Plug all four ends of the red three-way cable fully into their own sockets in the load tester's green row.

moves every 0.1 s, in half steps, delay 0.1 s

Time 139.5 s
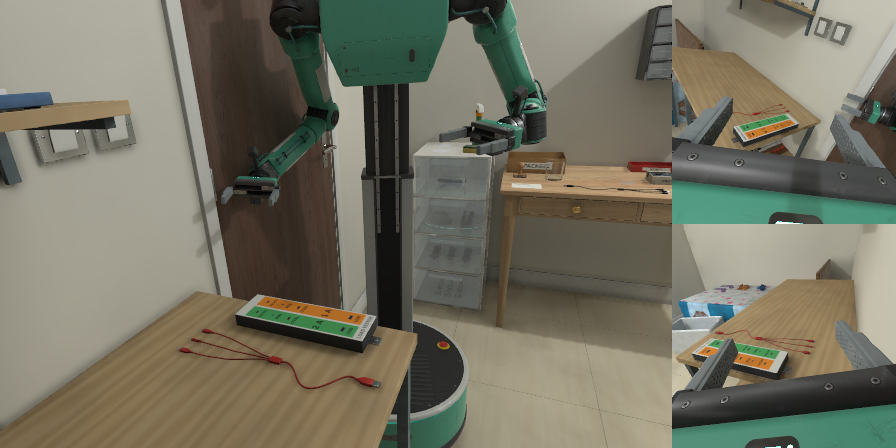C521 R439575492495506400401490504110e486538621 L565545470410507457457490590110e649537581

hold
B500501498
B500505494
L500500500 B500509488
B500514481
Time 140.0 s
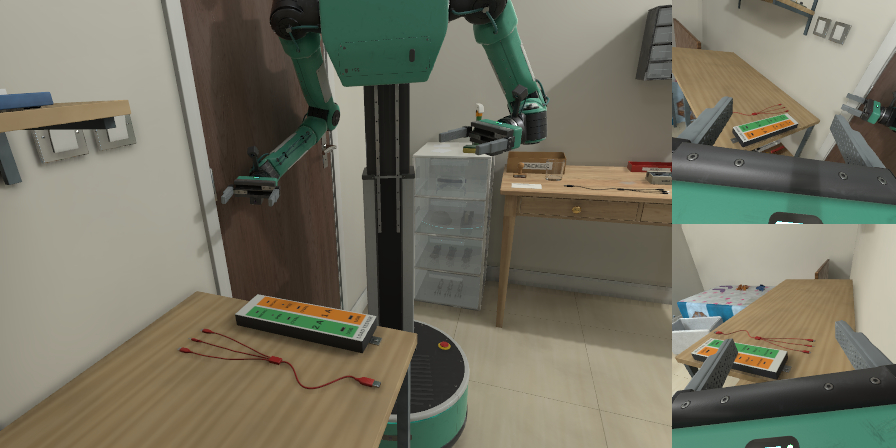C521 R439576493494506400401490505110e487538621 L565545470409508458458490590110e650537580

B501519474
B501524469
R502498499 B501528463
B501532457
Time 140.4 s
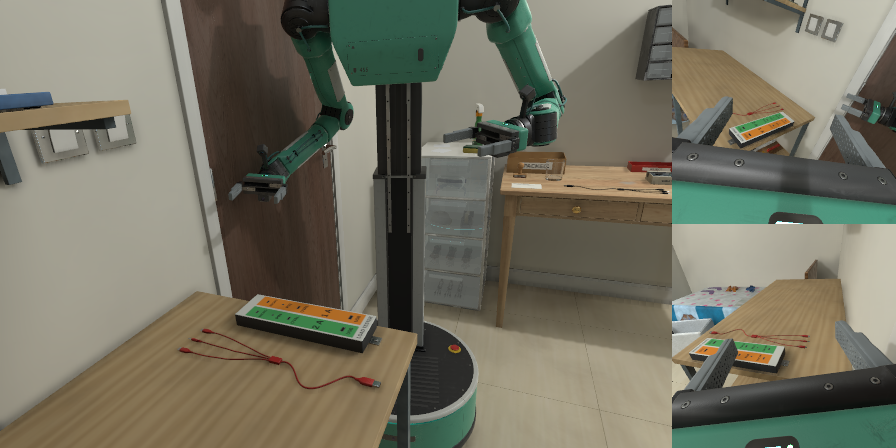C521 R442575500486506401401490513110e499538623 L566545466406507466465490593110e658537570

B502535452
B502539447
B502543441
B503547437
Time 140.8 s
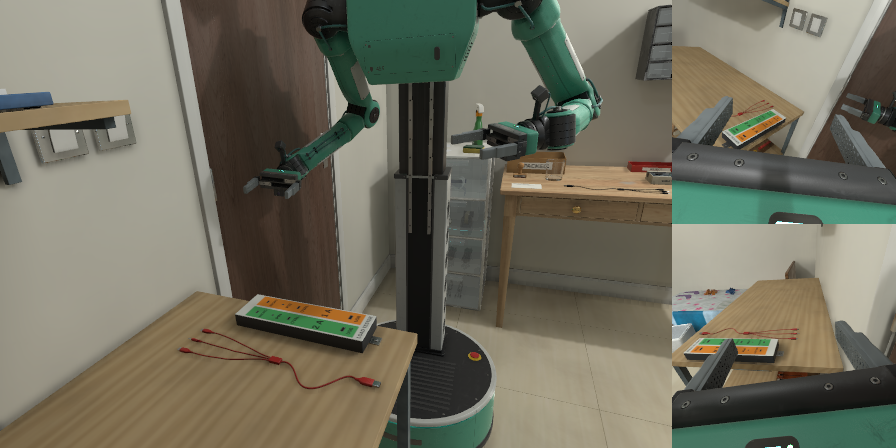C521 R449575512471506404405490528110e523538625 L566545460402507481480490597110e673537549

B504550433
B504552430
B503554427
B504557423
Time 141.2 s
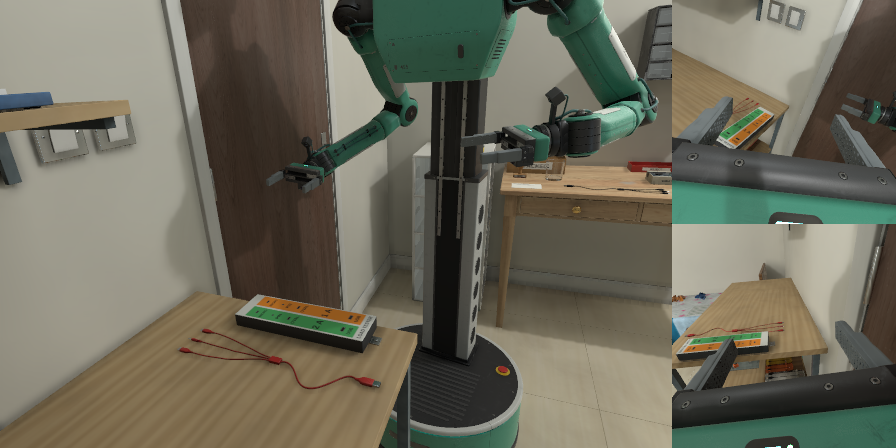C521 R461575526452506412412490547110e556538621 L565545450400507501500490599110e687537517

B505559420
B505561418
B504562417
B505562417
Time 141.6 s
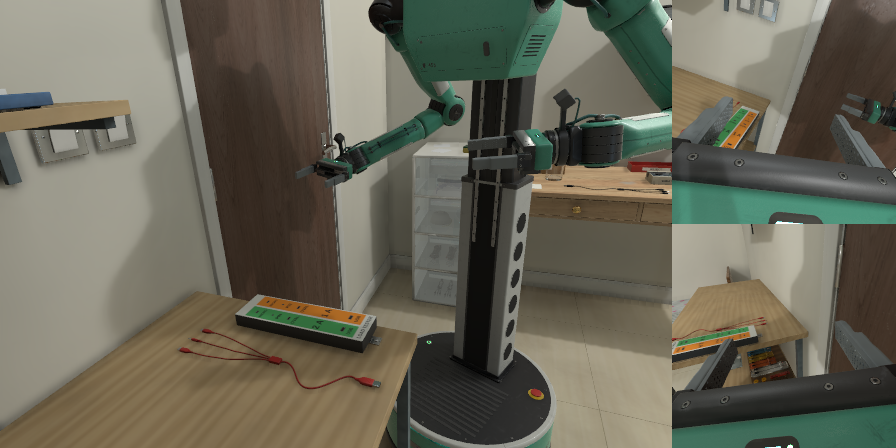C521 R479575538432506427427490567110e593538608 L561545440404507525525490596110e696537476

B505562416
B505562414
B505562415
B505562416
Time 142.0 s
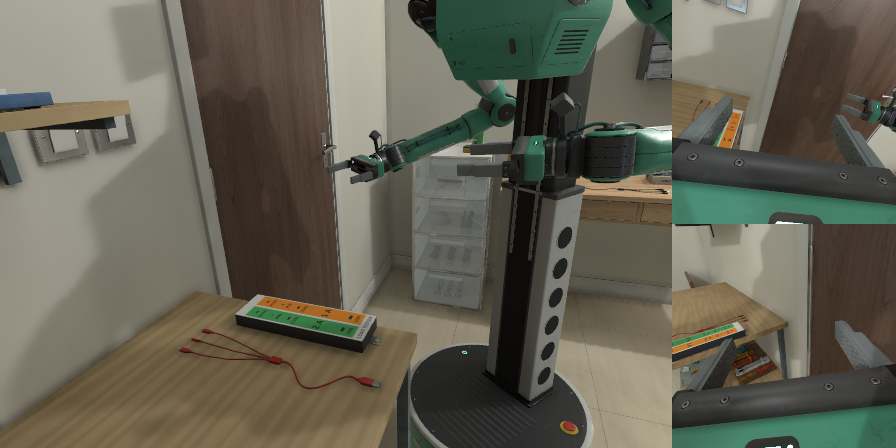C521 R501575547416506447446490584110e629538585 L555545431413507549548490587110e694537431

B505561418
B505560419
B505558422
B504556425
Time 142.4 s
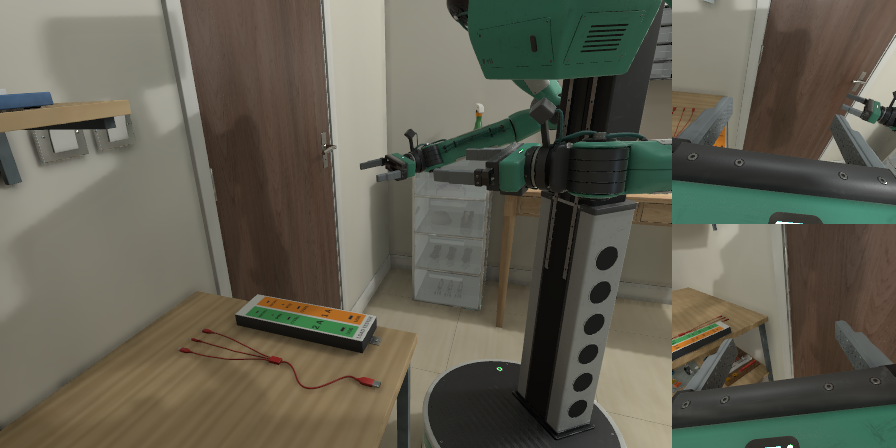C521 R522575549405506469468490594110e656538555 L547545423428507569568490572110e681537389

B503553428
B503551431
B503548435
B503545439
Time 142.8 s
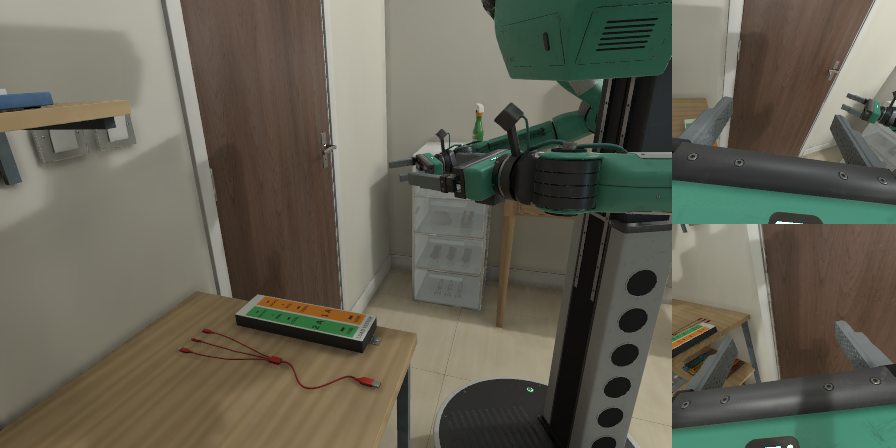C521 R541575547401506490489490599110e674538523 L538545419445507583582490556110e662537355

B503541444
B502538449
B501534454
B501530460
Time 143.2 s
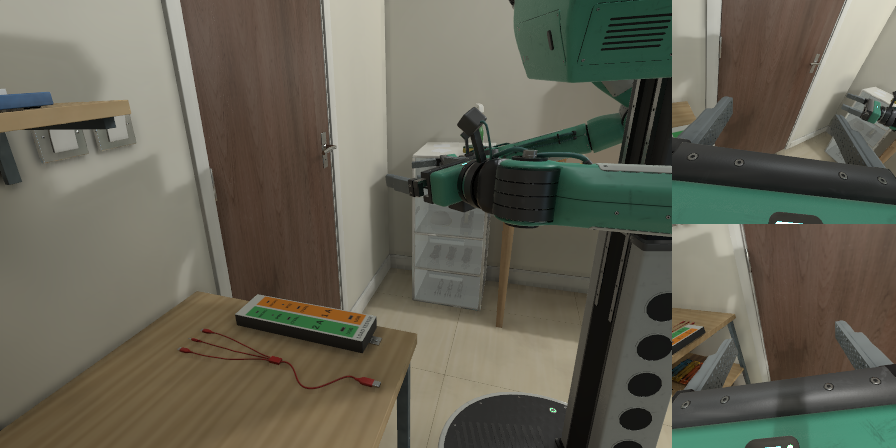C521 R555575542400506507506490599110e682538495 L531545417459507591590490541110e641537333

B501525466
B501521472
B501517478
B500512484
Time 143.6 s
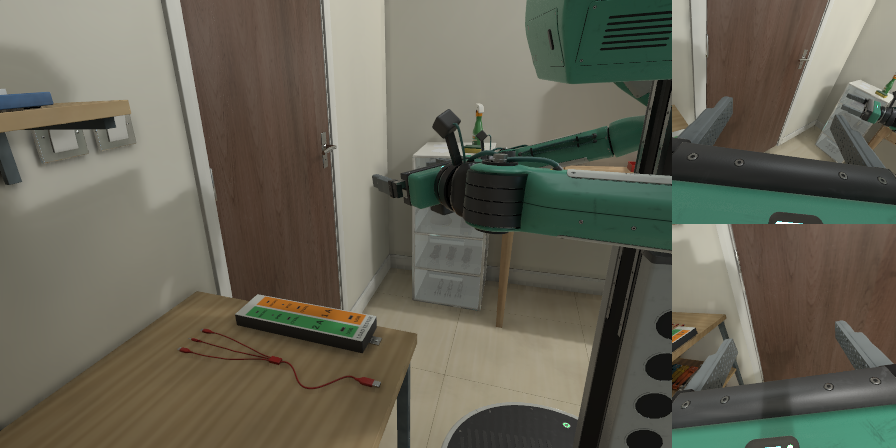C521 R563575539402506517516490598110e685538478 L526545416468507595594490532110e627537321

B500507490
hold
hold
hold
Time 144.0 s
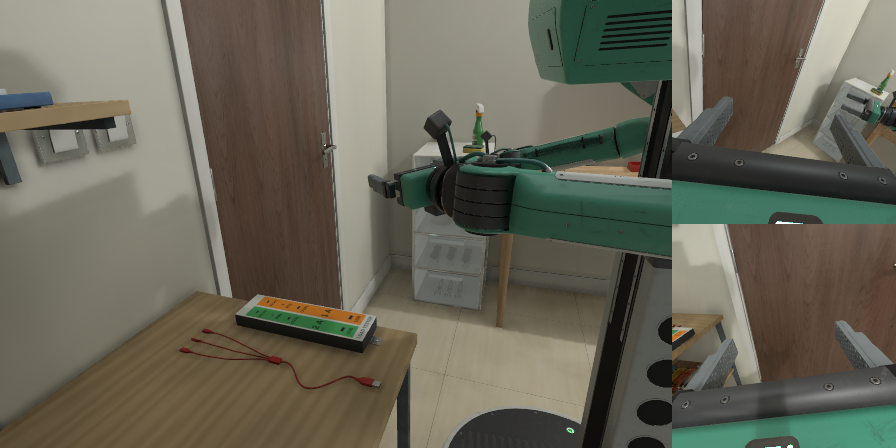C521 R565575538402506519518490598110e685538472 L525545416471507595595490530110e622537317

R501502502 L501502502
R500510500e500510500 L500510500e500512500
R499522498e500524500 L499522498e499524498
R500532500e502534499 L500532500e499534498
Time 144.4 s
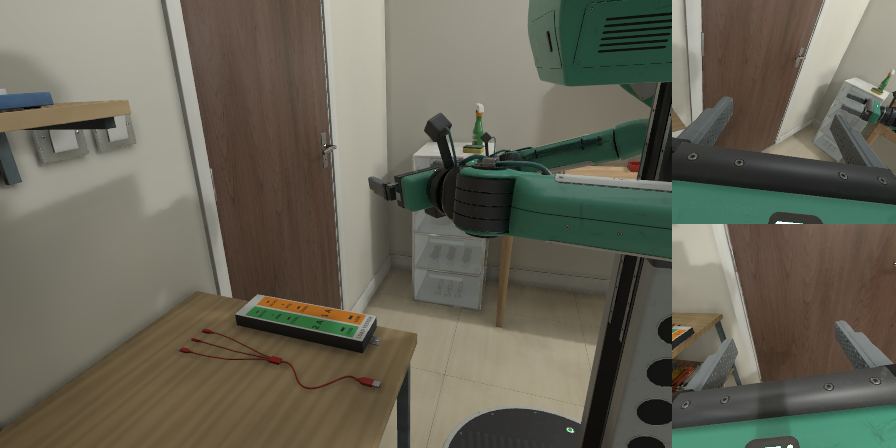C521 R565577538402506519518490598110e685539472 L525547416471507595595490530110e622538317

R501540502e499540498 L501540502e500540500
R501550502e496544497 L501548502e502544504
R500552500e495546498 L500550500e503544505
R500546500e497542499 L500544500e501542502
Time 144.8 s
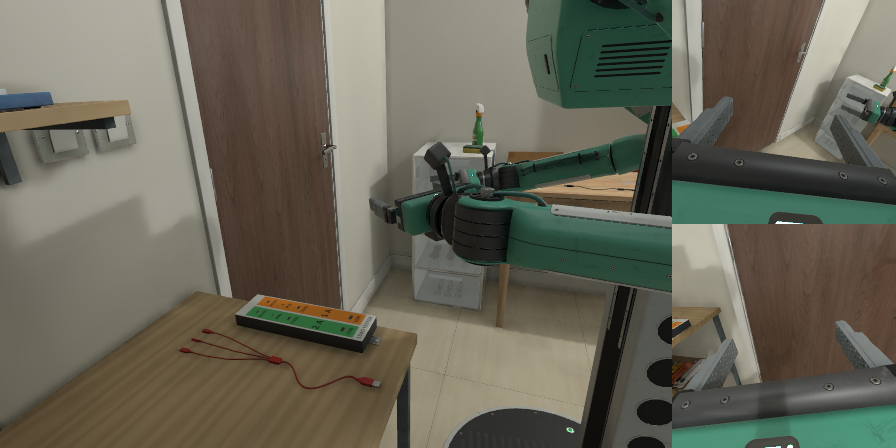C521 R565587538402506519518490598110e685548472 L525556416471507595595490530110e623547318

R501540502e500540500 L501540502e500540500
R501540502e500540500 L501540502e500540500
R500538500e503540501 L500538500e499540498
R500538500e503540501 L500538500e499542498
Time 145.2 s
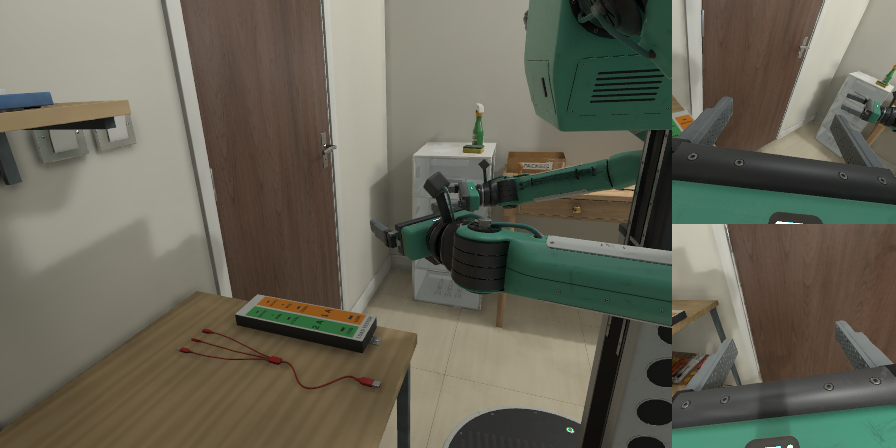C521 R565596538402506519518490598110e684557472 L525566416471507595595490530110e623556318

R500540500e500542500 L501540502e500542500
R501542502e500542500 L501542502e500542500
R501542502e500542500 L500542500e500542500
R500542500e500542500 L500540500e500542500
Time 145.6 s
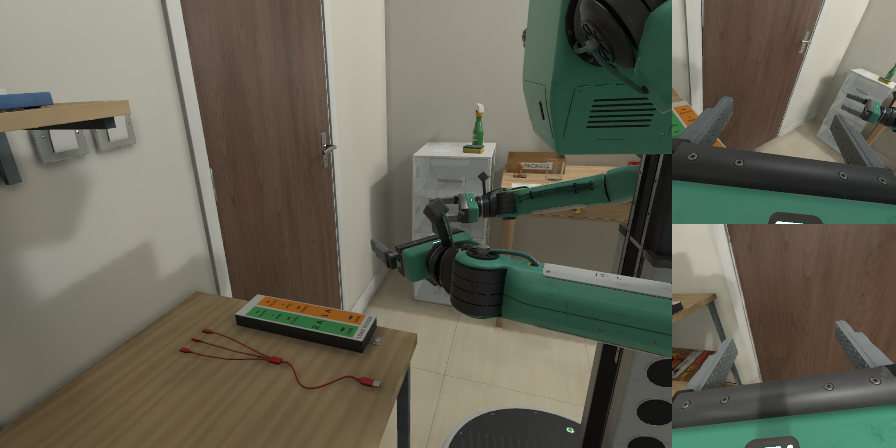C521 R565605538402506519518490598110e684566472 L525575416471507595595490530110e623565318

R500540500e501540502 L501538502e500542500
R500540500e500540500 L501540502e500542500
R501540502e500540500 L500542500e500542500
R501542502e500542500 L498542501e498542501
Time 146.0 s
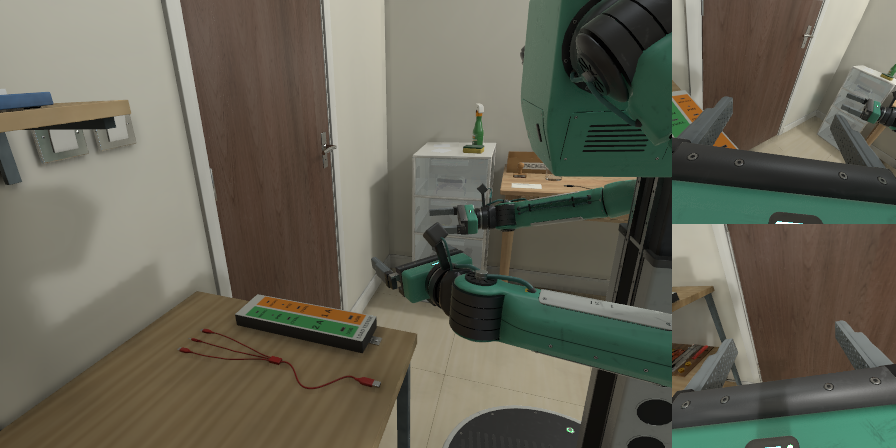C521 R565615538402506519518490598110e685575472 L525584416471507595595490530110e623574318

R500540500e501540502 L498538501e499540498
R500538500e503540501 L501536502e499540498
R500532500e505538502 L501532502e500538496
R501522502e506530503 L500522500e497532495
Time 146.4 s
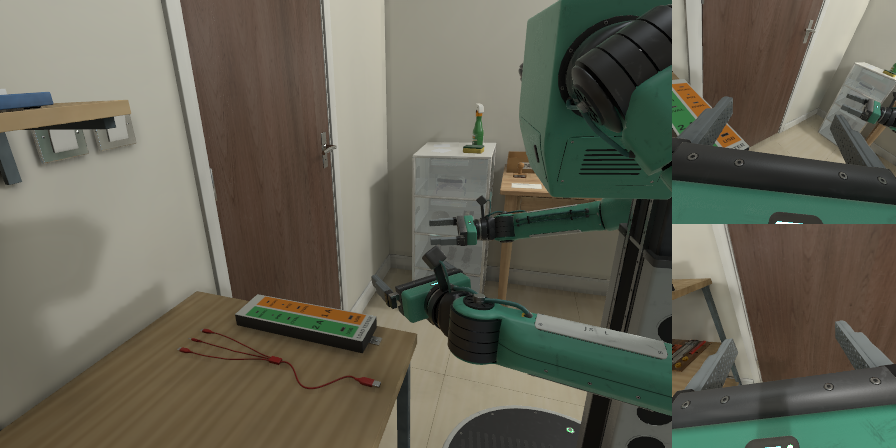C521 R565623538402506519518490598110e685584472 L525593416471507595595490530110e623583318

R501512502e504516503 L500510500e498516496
hold
hold
hold
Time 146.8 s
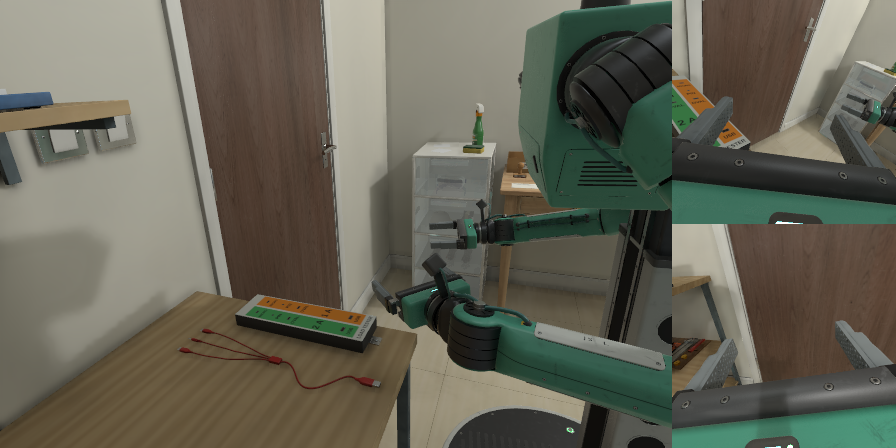C521 R565625538402506519518490598110e686588473 L525595416471507595595490530110e622587317

hold
R500500500 L492500502512494489494
L483498502525488475487
L472496504534484463500
L463496504541480455481
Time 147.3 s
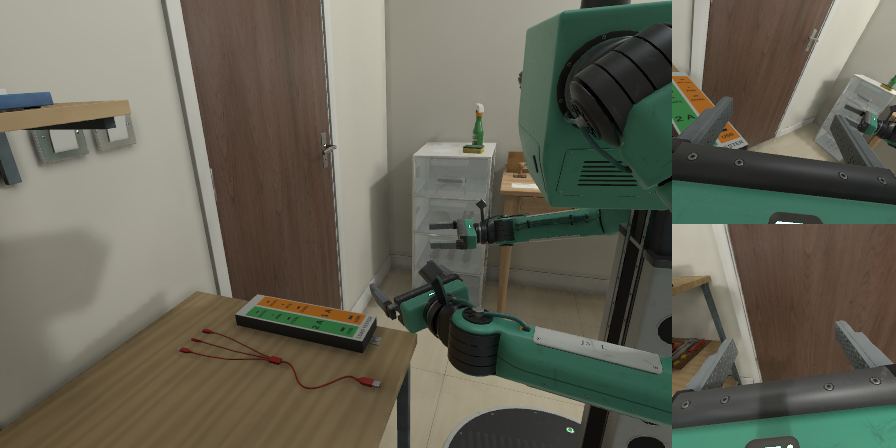C521 R565625538402506519518490598110e685588472 L523595416467501594592478533110e624589321

L453500505546478447500
L446502505549476444480
L442504502549474439500
L439508501549472435494
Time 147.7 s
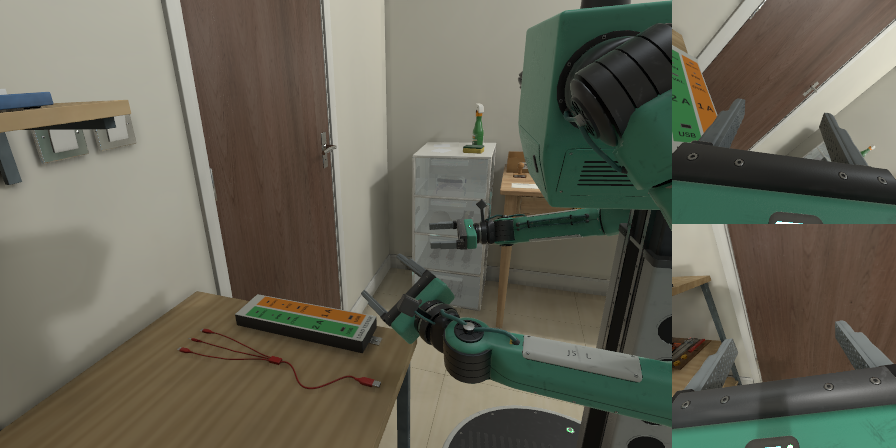C521 R565625538402506519518490598110e686588472 L514594418450486585570435531084e626595331

L439510501548472433500
L439514501544474435493
L437516502544474435500
L435520501543472433494
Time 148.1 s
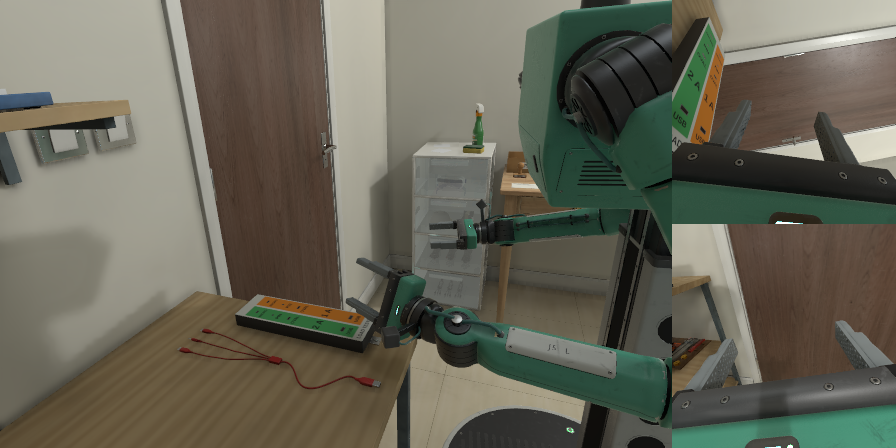C521 R565625538402506519518490598110e686588472 L500596418428489568524404510071e620598333

L436522500540470431500
L436524500537468430494
L436528500535468431500
L437528502533466432493
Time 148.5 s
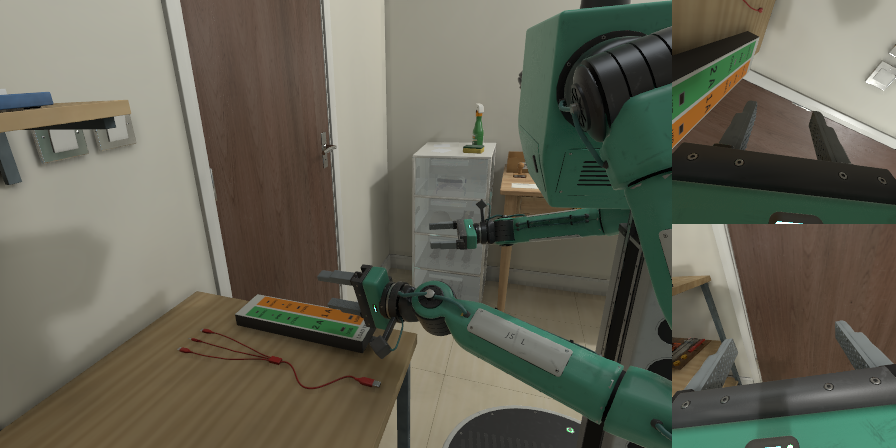C521 R565625538402506519518490598110e685588472 L485599419414510550475406478059e597598323

L437526502531464431500
L437524502530460429494
L438524504525458429500
L439522506522458431493
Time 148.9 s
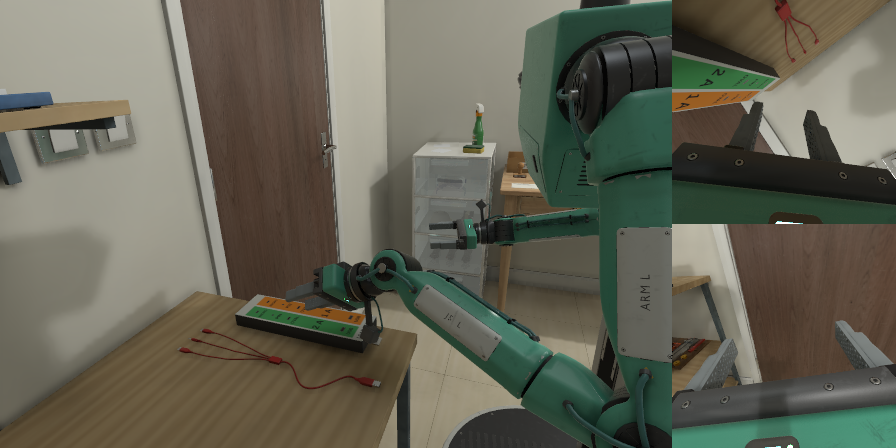C521 R565625538402506519518490598110e685588472 L471605419417544534444438445046e578602333

L440520503518458433500
L442516502516456434494
L446512502509458438500
L453510501506462444494
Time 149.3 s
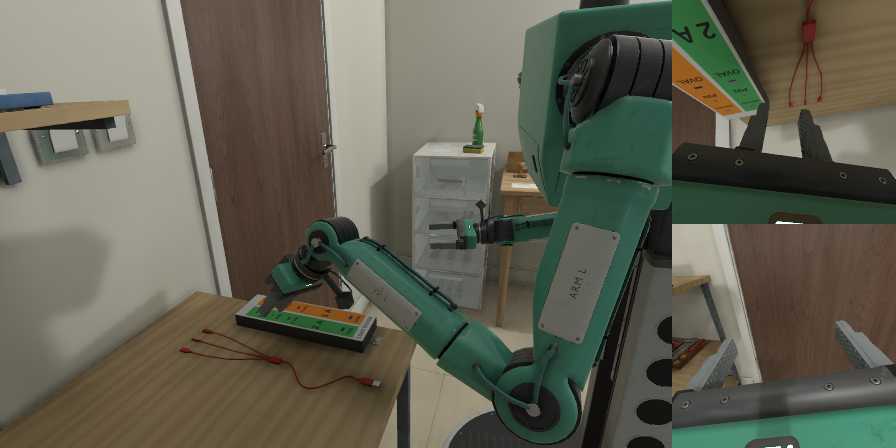C521 R565625538402506519518490598110e686588472 L457610421440578521444479420033e557605356

L463506500503468455500
L475502500501476468500
L487500500500488484500
L497498499500496496500
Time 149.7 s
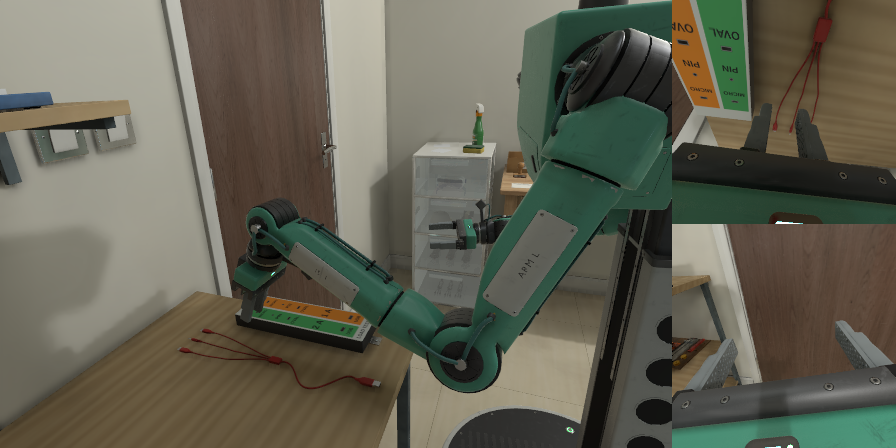C521 R565625538402506519518490598110e686588472 L448612422467594513461499408027e541600372

hold
hold
hold
hold
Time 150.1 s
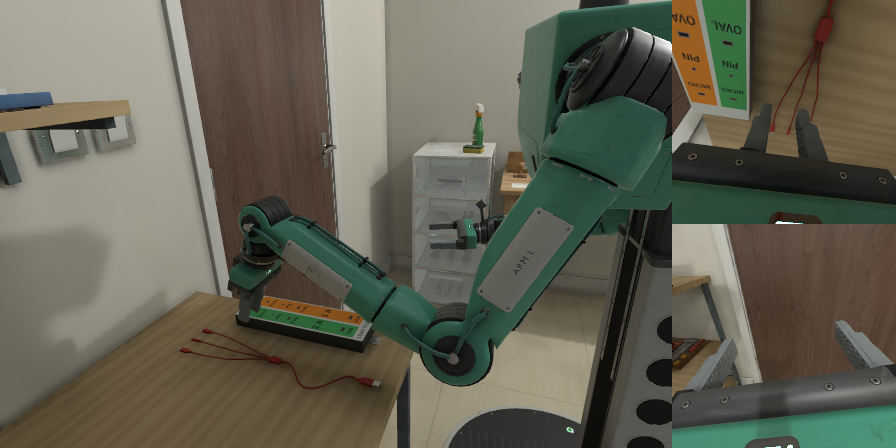C521 R565625538402506519518490598110e686588472 L448612422469594513463500407027e539599373

L476506511502500504500
L451512522504500507500
L428516535504500511500
L416520541505500513500
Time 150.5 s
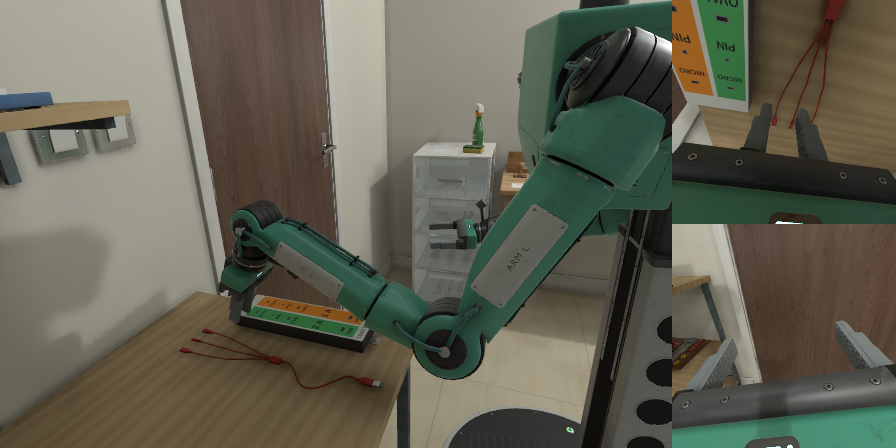C521 R565625538402506519518490598110e686588472 L440614425466593514463500407027e537598375

L416524541507500512500
L424528537507500512500
L445532525
L467532515
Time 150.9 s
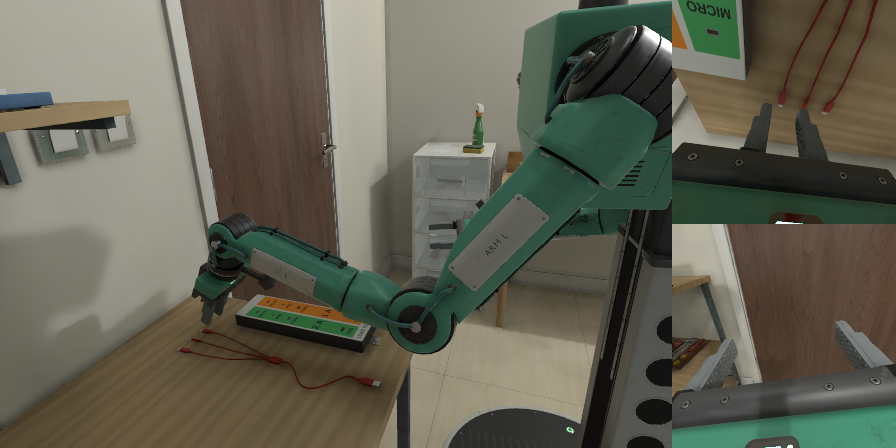C521 R565625538402506519518490598110e686588472 L423620434459589518462501407027e529592382

L485518506
L496504502
hold
hold
hold
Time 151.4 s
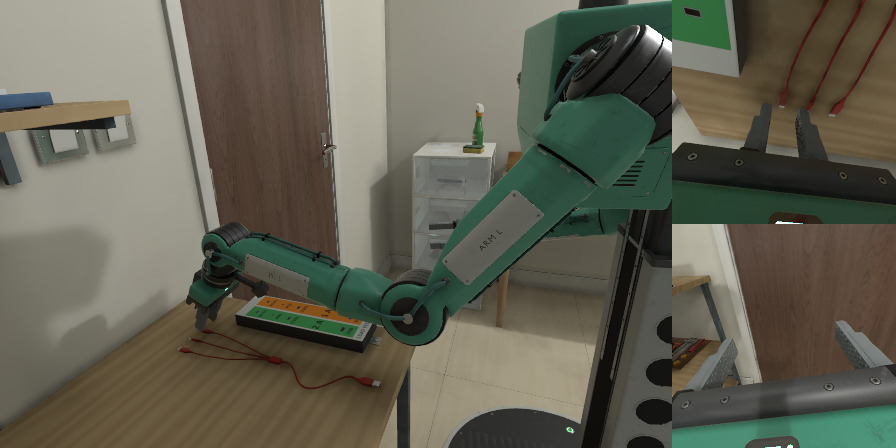C521 R565625538402506519518490598110e686588472 L420624435458589518462501408027e527590384

hold
L503496501
hold
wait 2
L502514499
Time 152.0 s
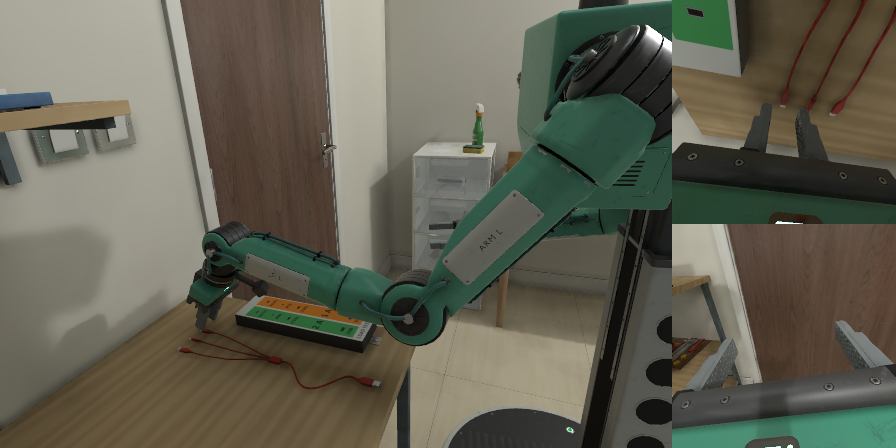C521 R565625538402506519518490598110e686588472 L420623436458589518462501408027e527590384

L501528502
L501528502
L502520499
L502508499501500502500
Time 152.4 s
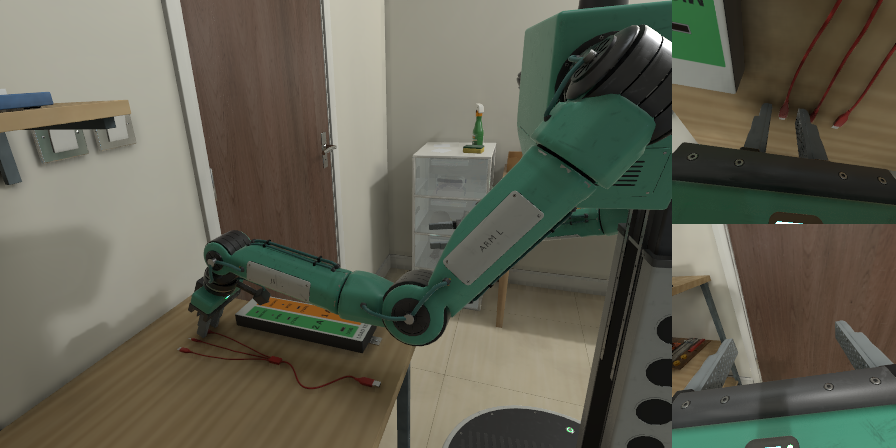C521 R565625538402506519518490598110e686588472 L420629436458589518462501408027e527590385

hold
hold
L502502499500500500473
hold
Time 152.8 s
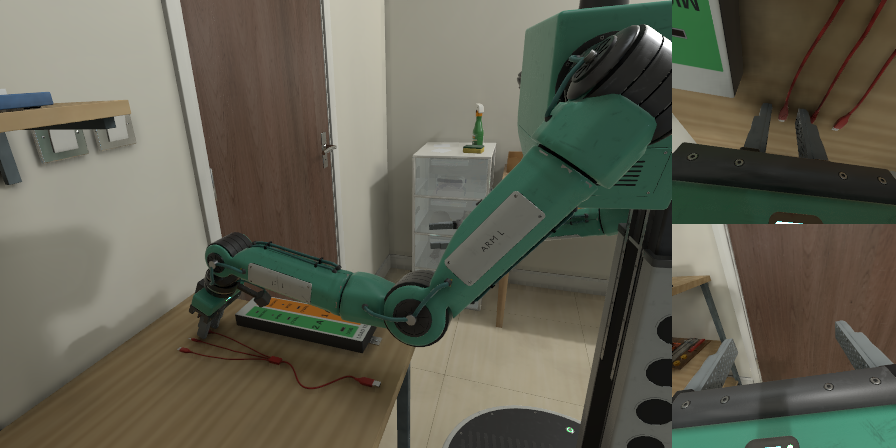C521 R565625538402506519518490598110e685588472 L420629436457589518462501408027e528591385

hold
hold
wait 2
L503498501
L503490501
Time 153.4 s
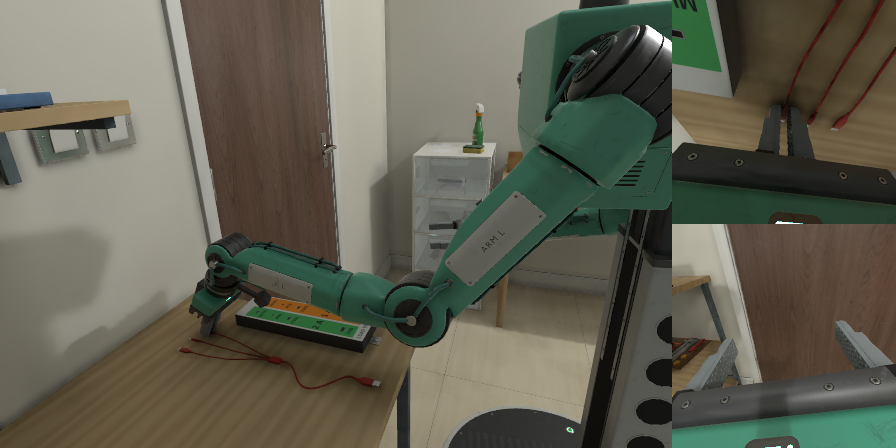C521 R565625538402506519518490598110e685588472 L420629436457589518462500407009e528591384

L507468501496508502500
L510444497492518507500
L519422492487536514500
L526410490479552520500
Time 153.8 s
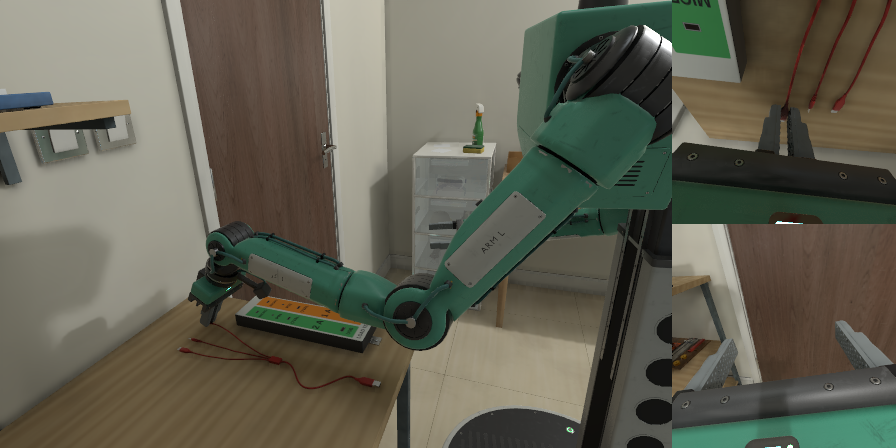C521 R565625538402506519518490598110e686588472 L421621435456588519453495412009e528591383

L533414493473562526500
L535430497469568531500
L531460503464572534500
L529486507460572535500
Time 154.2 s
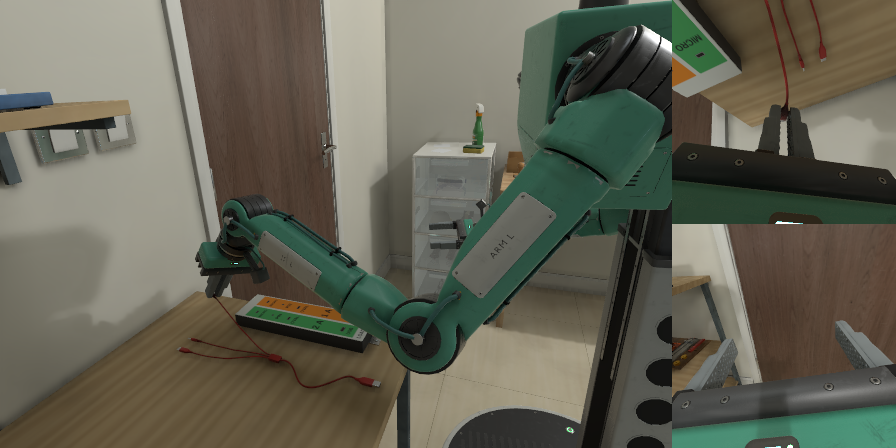C521 R565625538402506519518490598110e686588472 L428604434447582522424465446009e528591369

L528498510458572536500
L528498510457570537500
L528498510454566537500
L528500510454564537500
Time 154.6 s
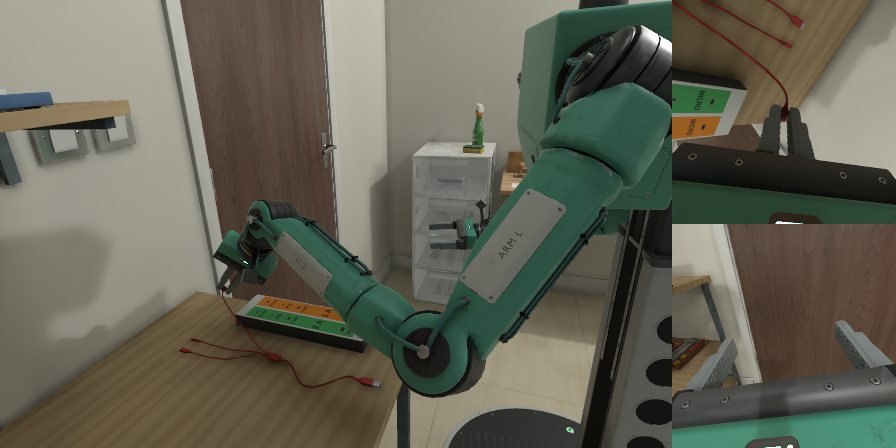C521 R565625538402506519518490598110e686588472 L433603436437573527425434505009e528588354

L528498510452562537500
L528498510450560541500
L526496511448558542500
L528496510445556541500
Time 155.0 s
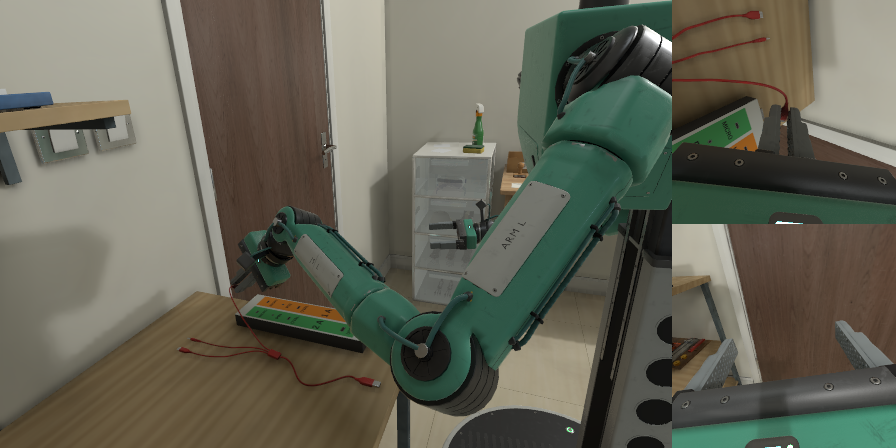C521 R565625538402506519518490598110e685588472 L439603439429563530462429560009e526583342

L527498508443554542500
L525498509443552542500
L525504509443548542500
L522514506443544542500
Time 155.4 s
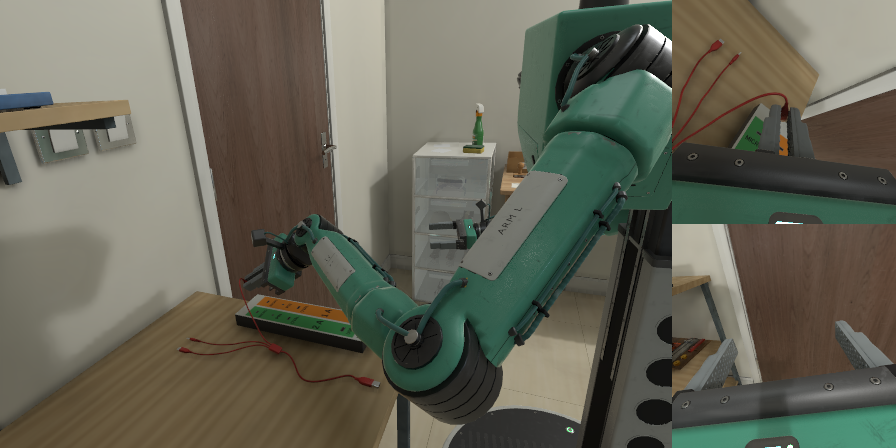C521 R565625538402506519518490598110e685588472 L445603441422553534512459590009e523576335

L514536504453534535500
L505552502464524526500
L503552501479514516500
L502538499492506507500
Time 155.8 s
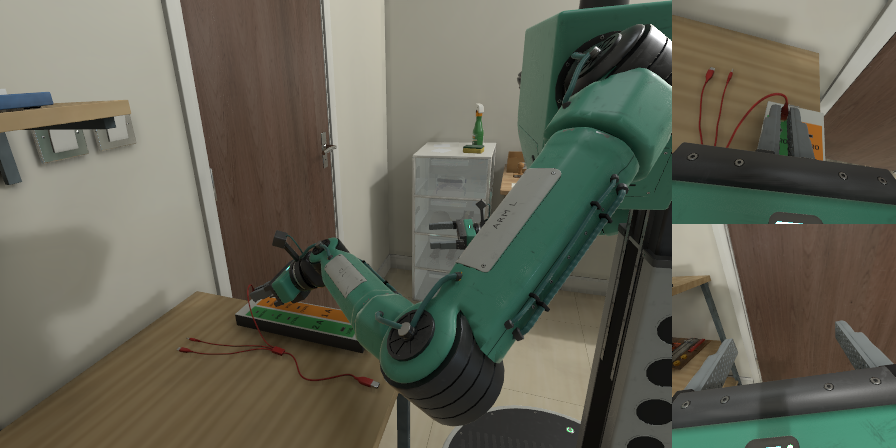C521 R565625538402506519518490598110e686588472 L447612442418544536539496592009e523574333

L502518499
L502504499
hold
hold
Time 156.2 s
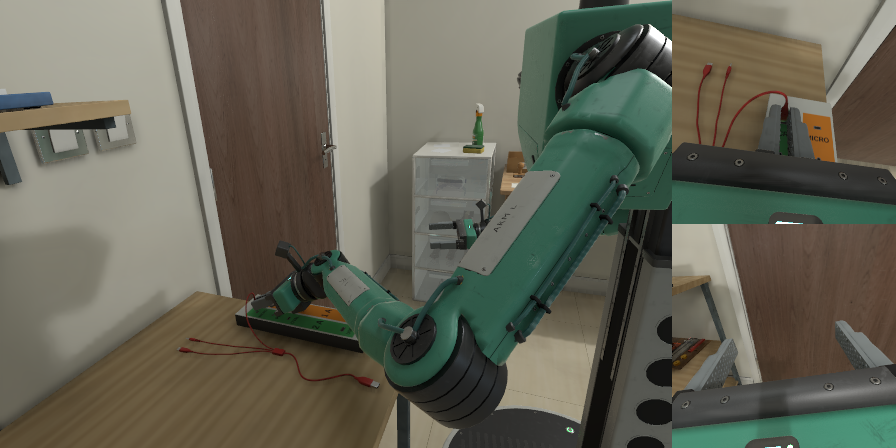C521 R565625538402506519518490598110e686588472 L447616442418544537540498592009e524575334

L502500504498500501500
L502502504499502503500
L502502504
L503502501
L502504499
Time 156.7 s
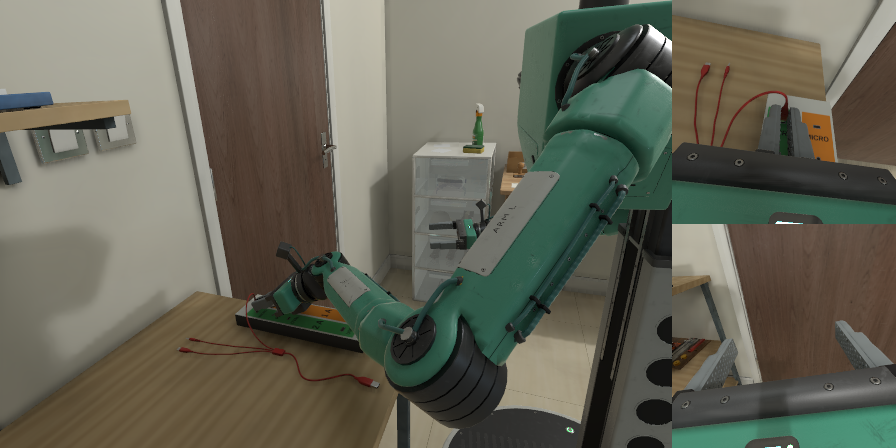C521 R565625538402506519518490598110e686588472 L447616442418543537541499591009e524576334

L502508499
L501510497
L501512497
L502514499
